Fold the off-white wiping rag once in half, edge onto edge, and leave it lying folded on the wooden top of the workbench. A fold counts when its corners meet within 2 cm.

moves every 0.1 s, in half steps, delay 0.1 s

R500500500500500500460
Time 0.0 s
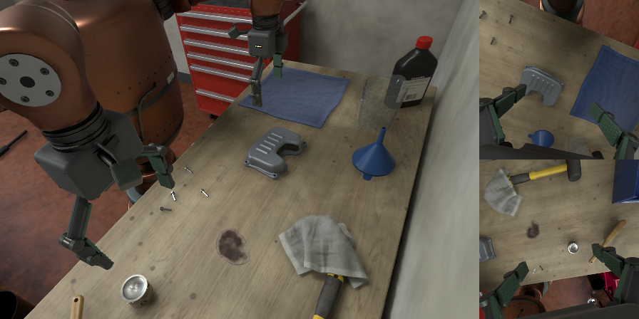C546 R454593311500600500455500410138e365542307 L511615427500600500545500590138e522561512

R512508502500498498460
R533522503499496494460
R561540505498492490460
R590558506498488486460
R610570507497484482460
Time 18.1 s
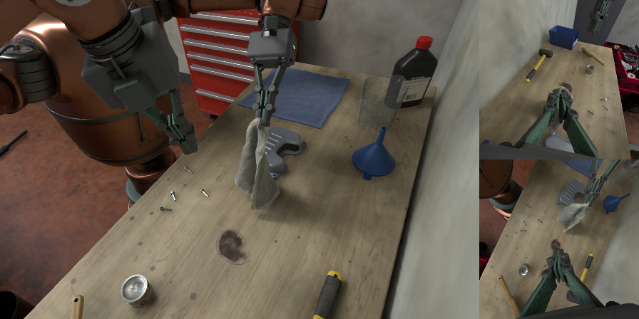C546 R473577336517597517597480514000e381545306 L505597374479563425409515538002e522578508

hold
hold
hold
hold
hold
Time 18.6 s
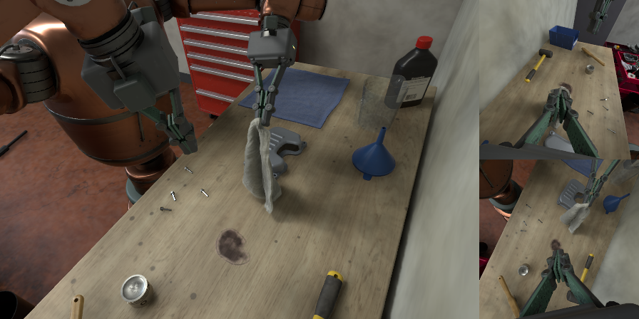C546 R473577336517597517597480514000e381545306 L505597374479563425409515538002e522578508

hold
hold
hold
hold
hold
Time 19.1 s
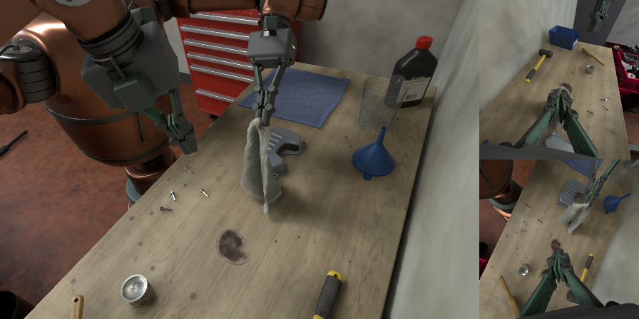C546 R473577336517597517597480514000e381545306 L505597374479563425409515538002e522578508

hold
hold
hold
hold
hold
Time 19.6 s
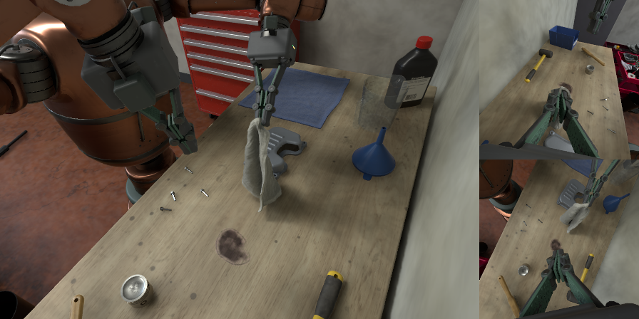C546 R473577336517597517597480514000e381545306 L505597374479563425409515538002e522578508

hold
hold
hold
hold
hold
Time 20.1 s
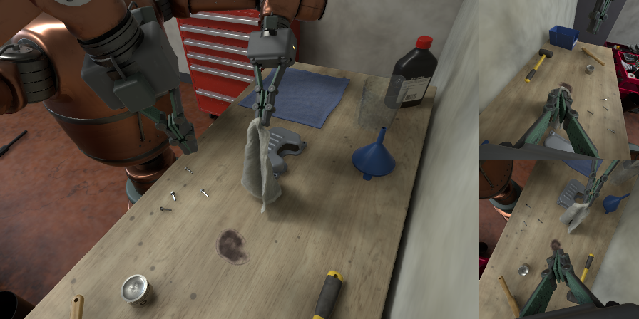C546 R473577336517597517597480514000e381545306 L505597374479563425409515538002e522578508

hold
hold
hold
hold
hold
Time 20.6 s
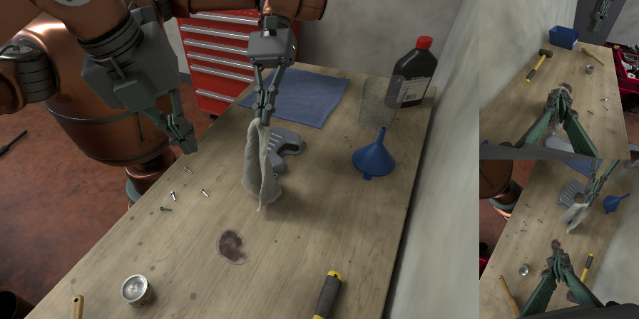C546 R473577336517597517597480514000e381545306 L505597374479563425409515538002e522578508

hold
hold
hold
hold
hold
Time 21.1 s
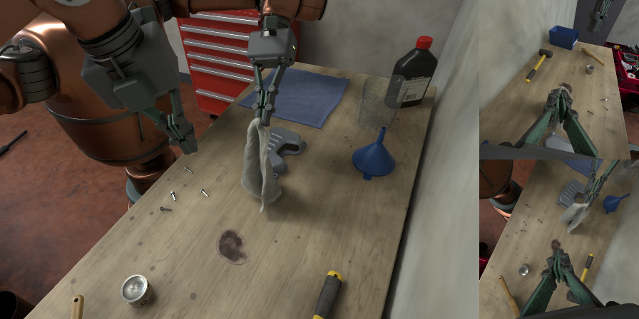C546 R473577336517597517597480514000e381545306 L505597374479563425409515538002e522578508

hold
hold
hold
R498504498502506500534 L502492498503490504500
R495510497506512499500 L501482496503478508500
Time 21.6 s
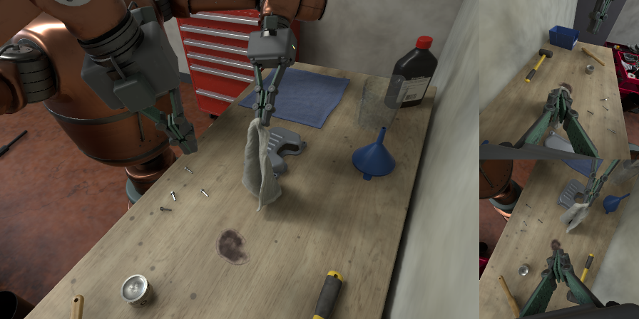C546 R473577336517597517597480514000e381545306 L505597374479563425409515538002e522578508

R493520491512520496500 L503470491506464515500
R490526487517528495500 L502462490509452519500
R490530485521534495500 L504456485512444523500
R492532485523538494500 L503454483512440523500
R491534483523540494500 L505456483512438523500
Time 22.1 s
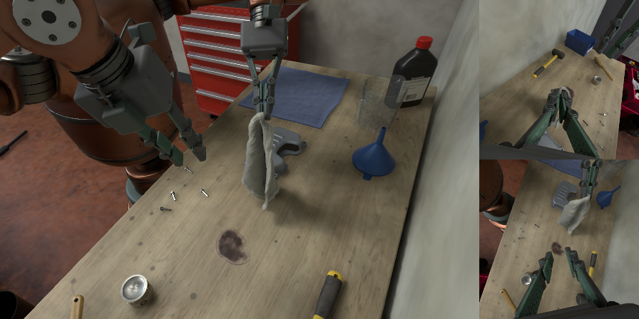C546 R472581334523595523597478495034e374547305 L506591372493566425401502511002e522568506

R489536483523540494500 L505456483512438524500
R489536483524540496500 L505458481512438524500
R489536483524540496500 L505460479510438525500
R489534483523540494500 L505462479510438525500
R489534483523540494500 L505464477510438525500
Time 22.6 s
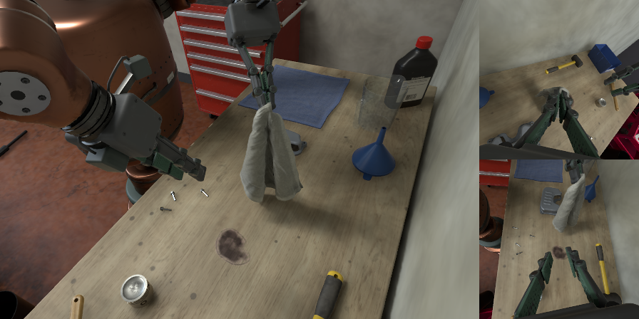C546 R470589331533589531591478465034e362548306 L507582368512572432406486468002e520551497

R489534483521540495500 L504464475512438523500
R489534483521540495500 L502466471512438523500
R491536483523538494500 L501468469512438523500
R489536483523540494500 L501470467512438524500
R489534483523540494500 L501472465510438523500
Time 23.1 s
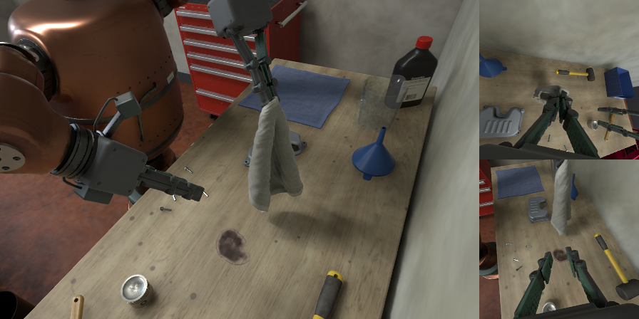C546 R468597327547582533575484435034e347546310 L508575362527581448435476428002e513537479

R489534483523540494500 L500474464510440523500
R489534483523540494500 L502476461510440523500
R489536483523540494500 L502476459512440523500
R491532483521538495500 L500478460512440523500
R492530485520534497500 L500478462509442521500
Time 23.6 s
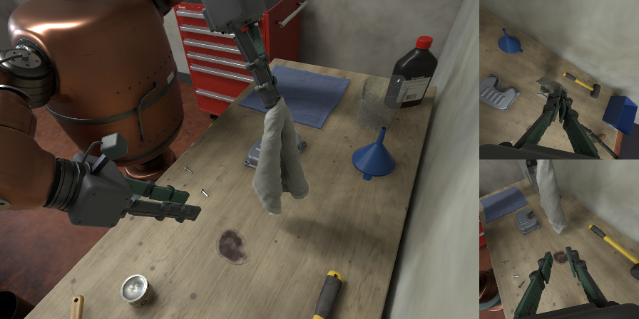C546 R466603324558575532555492417034e340543313 L508571354530589466471474408002e504531463

R492524487516528498500 L499482468507450519500
R495518491512520498500 L500486476506460513500
R497512496508512499500 L500492486503474510500
hold
hold
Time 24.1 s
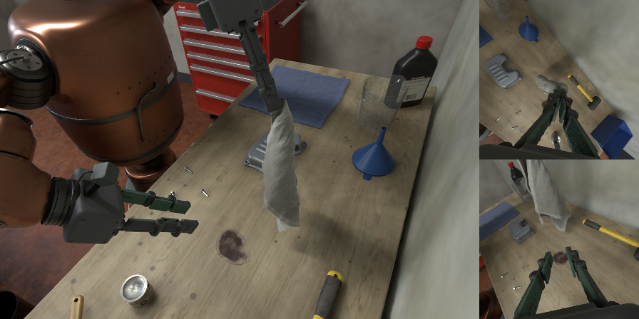C546 R465608321564571529541500409034e336541316 L508568349528594479502478402002e491529447

hold
hold
hold
hold
R500498500
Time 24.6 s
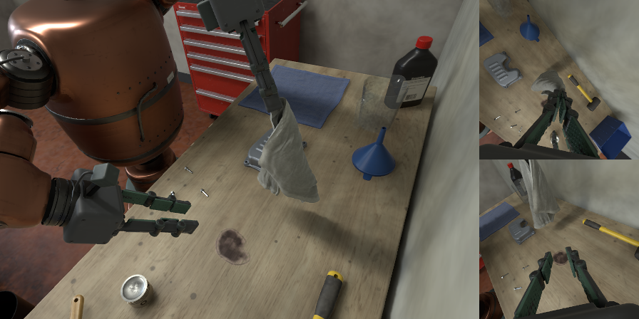C546 R465608322564571529540501408034e336541316 L508568348527594480503478403002e490529446

hold
hold
hold
hold
hold
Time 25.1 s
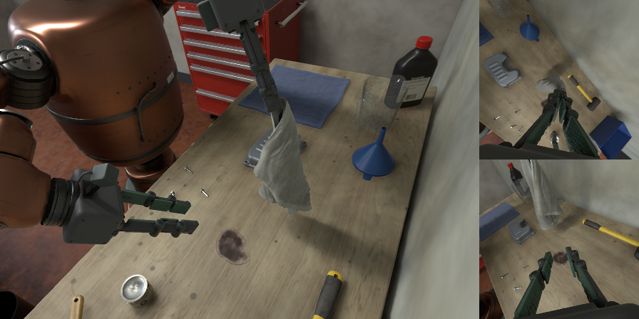C546 R465608321564571529540501409034e336541316 L508568348527594479503478403002e490529446

hold
hold
hold
hold
hold
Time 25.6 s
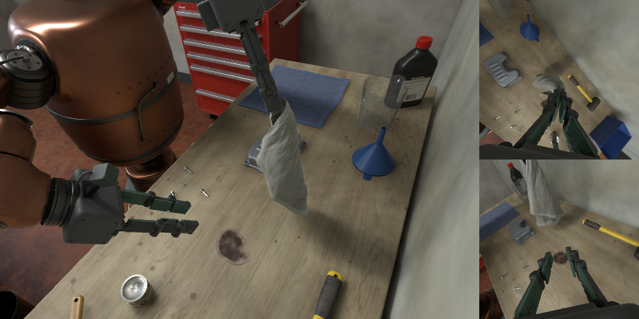C546 R465608321564571529540501409034e336541316 L508568348527594479503478403002e490529446

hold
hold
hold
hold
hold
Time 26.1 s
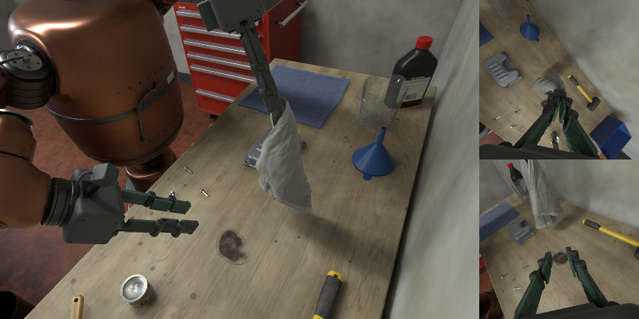C546 R465608321564571529540501409034e336541316 L508568348527594479503478403002e490529446

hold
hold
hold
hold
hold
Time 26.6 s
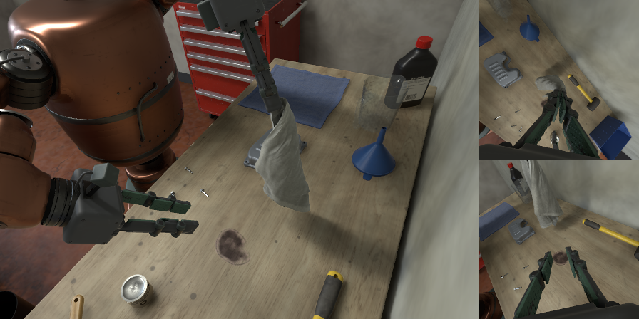C546 R465608321564571529540501409034e336541316 L508568348527594479503478403002e490529446

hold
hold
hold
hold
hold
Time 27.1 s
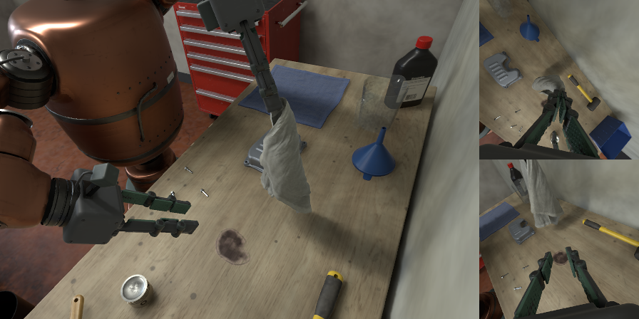C546 R465608321564571529540501409034e336541316 L508568348527594479503478403002e490529446

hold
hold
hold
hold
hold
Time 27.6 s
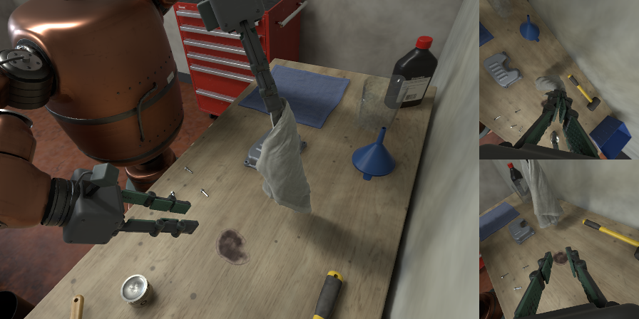C546 R465608321564571529540501409034e336541316 L508568348527594479503478403002e490529446

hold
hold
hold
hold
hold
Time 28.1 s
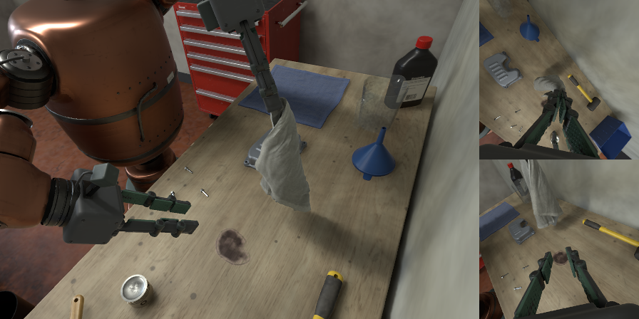C546 R465608321564571529540501409034e336541316 L508568348527594479503478403002e490529446

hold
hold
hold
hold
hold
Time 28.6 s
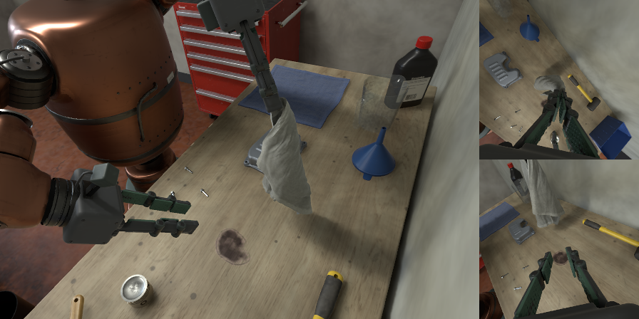C546 R465608321564571529540501409034e336541316 L508568348527594479503478403002e490529446

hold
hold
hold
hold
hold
